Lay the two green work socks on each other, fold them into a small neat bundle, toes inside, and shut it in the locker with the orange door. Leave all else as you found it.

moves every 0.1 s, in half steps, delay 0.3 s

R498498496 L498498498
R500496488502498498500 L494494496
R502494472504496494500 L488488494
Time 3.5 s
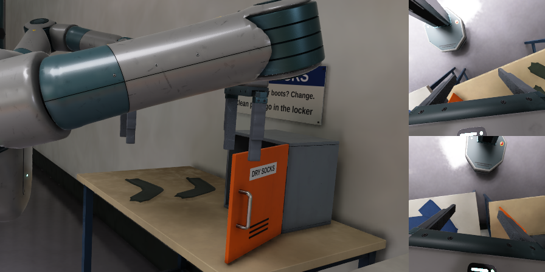C508 R522539477500600500469500595128e523485392 L444549568500600500469500595128e366472600

R508488442506490486500 L476474490
R512482410510484478500 L464460484
R517476382514480472500 L452448480
R519472368516478470500 L444442478
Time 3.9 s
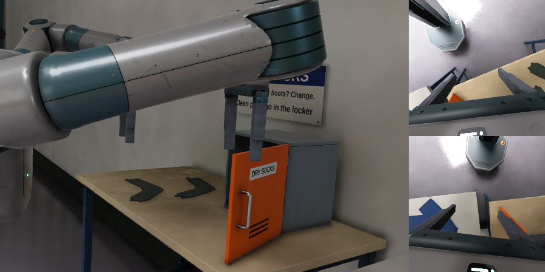C508 R522539475502600501467500595128e523484391 L443548568500600500469500595128e365473600

R521472364516476468500e463512332 L444440478
R521472368514476470500e453518334 L446442480
R517478388512480474500e451520356 L454452484
R510482416508486480500 L464464488
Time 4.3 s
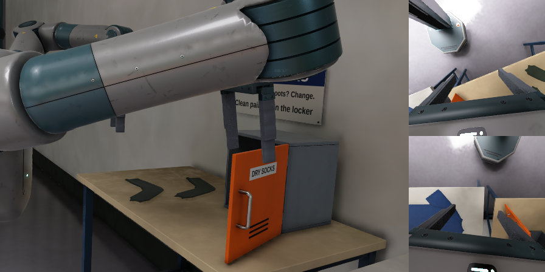C508 R525535456517598510456498590128e521485369 L435540565500600500469500595128e358475599

R506490450504492488500 L476478492
R502494476
hold
hold
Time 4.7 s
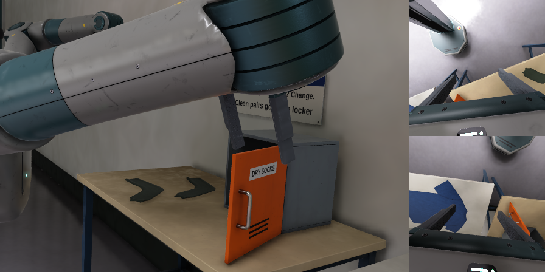C508 R528532437530593520446499584128e513488343 L428532562500600500469500595128e352477598

R498498498500500500500
hold
hold
hold
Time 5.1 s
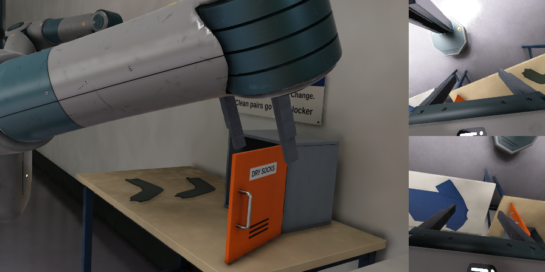C508 R528531436531593520445500584128e512489340 L427531562500600500469500595128e351477598

R498498496 L496496496
hold
R496498496
hold
hold
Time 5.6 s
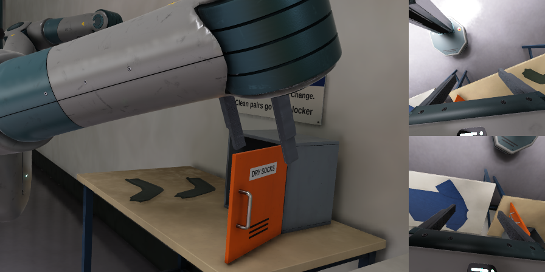C508 R528531436531593521445500584128e511489339 L427531562500600500469500595128e351477598

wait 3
L498500498500498500500
L498502498498496498500
L498504496496494498500
L496504496494490498500
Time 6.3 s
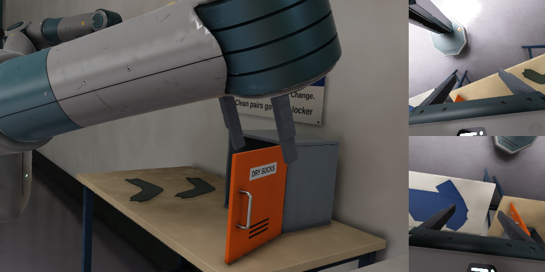C508 R528531436531593520445500584128e511489339 L427531562500600500469500595128e351477598

L496506496494488498500e492516504
L496508496492486496500
L498510494490484496500
L498512494488482496500e492538510
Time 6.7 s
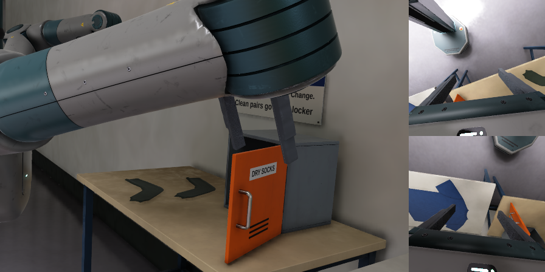C508 R528531436531593521445500584128e511489339 L427532562500600498466502594128e351479599

L500514492488480498500
L502516490486478498500
L504516486484478498500
L506518484482476498500
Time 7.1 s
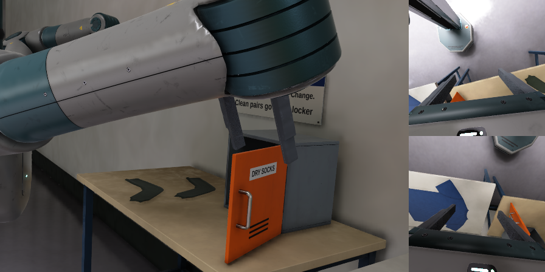C508 R528531435531593521445500584128e511489339 L427533561503600492457508590128e349485600

L508518482482476498500
L512520478482476498500
L514518474480476500500e520558514
L518518470480478502500e528558516
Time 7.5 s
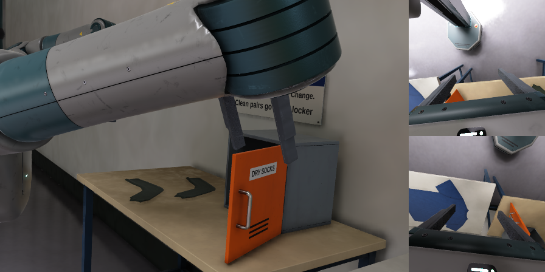C508 R528531435531593521445500584128e511489339 L428536559506599484446517582128e349494603

L520516466480478504500e536564518
L524516462480480504500e546568518
Re500500502 L526514458480480506500e554570518
L530512456480482508500e564568520
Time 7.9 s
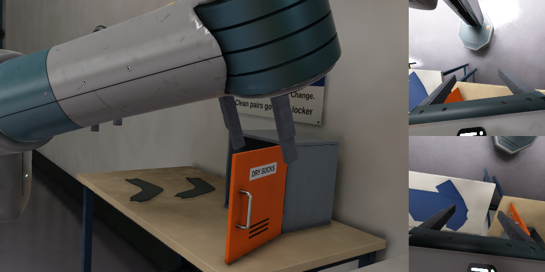C508 R528531436531593520445500584128e511489339 L430540556509596473435526571128e351504606

L532508450482482510500e578560518
L536506444482484512500e590556516
L536504444486486512500e590546512
L534502442490488514500e596536510
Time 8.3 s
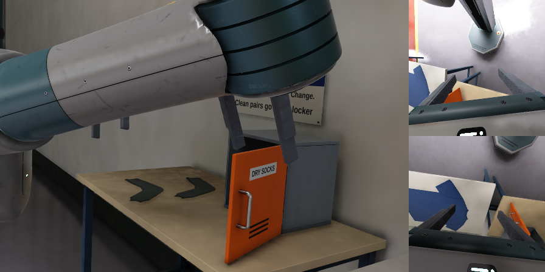C508 R528531436531593520445500584128e511489339 L435543550510593464426531560128e359515608

L532500442494490516500e604522507
L530498442498492516500e610514503
L530498444504492516500e618502497
L528496444508492516500e620494493
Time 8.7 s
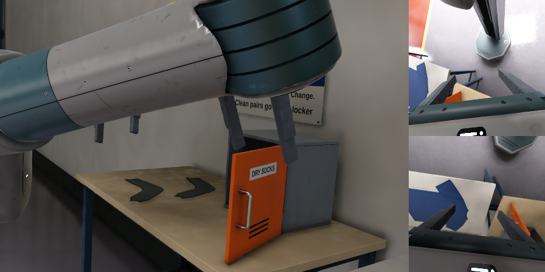C508 R528531436531593520445500584128e511489339 L441544541506590456419530550128e374523611

L526496446514492516500e624478487
L524494450518492516500e622470483
L522494454522492514500e622460475
Re502504502 L520494458526492512500e616450471
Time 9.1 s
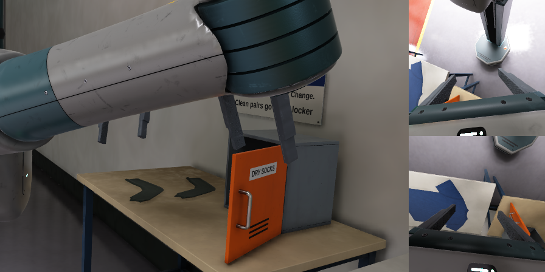C508 R528531436531593520445500584128e511488339 L447544531499590457414521546128e394524611

L518492462530492510500e610440467
L516490466532490508500e602428461
L516488472534488506500e594424456
L514488476536486502500e586420452
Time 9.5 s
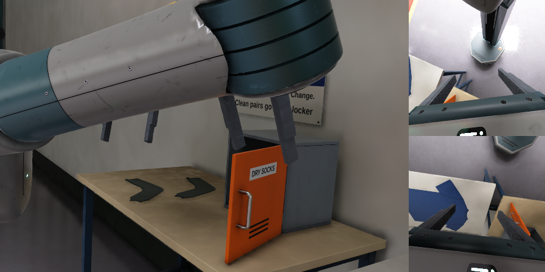C508 R528531435531593520445500584128e511488339 L451543523493595469410507543128e414518607

L514488482538486500500e578418450
L512486486538486496500e568414446
L512484492538484496500e558412444
L510482496536484494500e548416444
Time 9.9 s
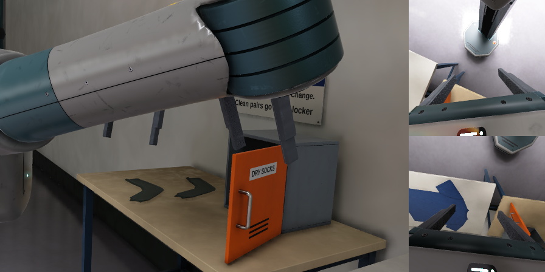C508 R528531435531593520445500584128e511489339 L454542518490599488407495538128e431505600

L510480498536484492500e544420444
L508480500534484490500e536424444
L508480502534486488500e532428446
L506480504532486488500e524432448
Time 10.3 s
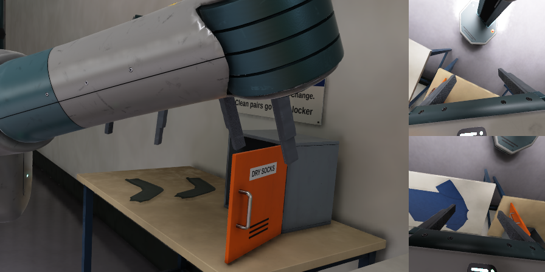C508 R528531435531593520445500584128e511489339 L457540516492599510404489527128e442490590

L506480506528486488500e518438450
L506480506526486488500e514444456
L506480508522488488500e508450460
L504482508520490490500e508458464
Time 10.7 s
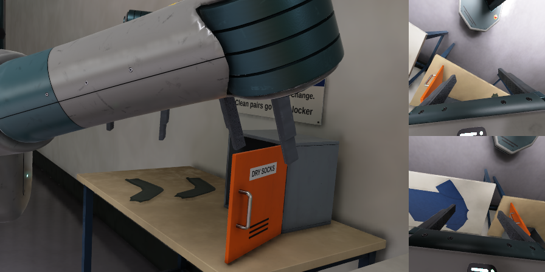C508 R528531435531593521445500584128e511489339 L458536517496596529402491516128e447476580

L502484506518492490500e506464468
L500486506514494492500e504472472
L500490504512494494500e504480478
L500492504508496496500e502486486
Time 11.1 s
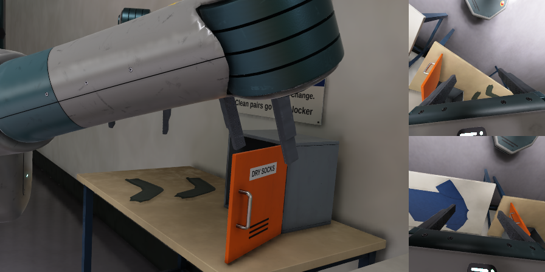C508 R528531435531593521445500584128e511489339 L460533518499591542400496508128e449467573

hold
L498496502
hold
hold
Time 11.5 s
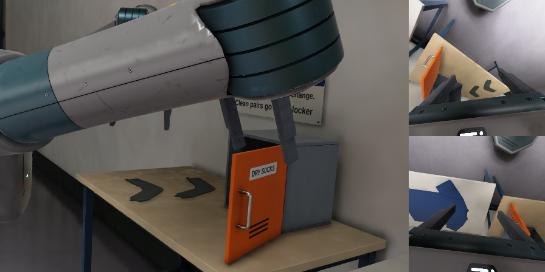C508 R528531435531593521445500584128e511489339 L460532518501587549400499504128e450462568

hold
hold
L496500502
hold
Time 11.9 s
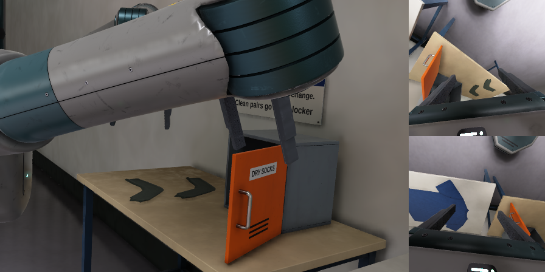C508 R528531435531593521445500584128e511489339 L461531519501587550400500504128e449461568

L496500504
hold
hold
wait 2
B500502500
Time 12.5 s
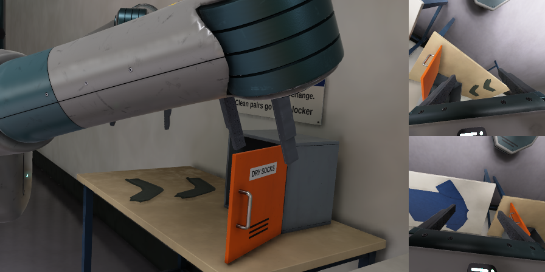C508 R528531435531593521445500584128e511489339 L460531519501587550400500504128e449462569

B501506500
B503512501
B504518502
B505525502
B506531502
